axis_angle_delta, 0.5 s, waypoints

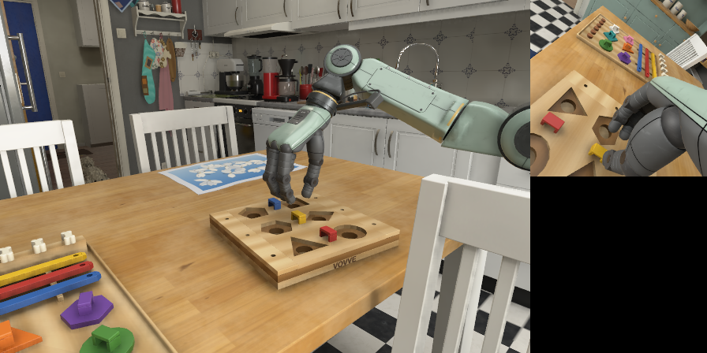R 554 -1 97, 1 0 -100, 62 78 1, 26, tips 19 33 149, 31 79 150, 8 79 150, -13 48 80. Camera 376 633 321, 34 -90 -28, -94 -35 -2

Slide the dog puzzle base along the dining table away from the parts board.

position: -0.2 -0.1 -4.2; rotation: -0.51 0.84 0.20 0.4; gripper: 2.6; thumb: 0.0 0.0 0.0; index: 0.0 0.0 0.0; middle: 0.0 0.0 0.0; ring: 0.0 0.0 0.0
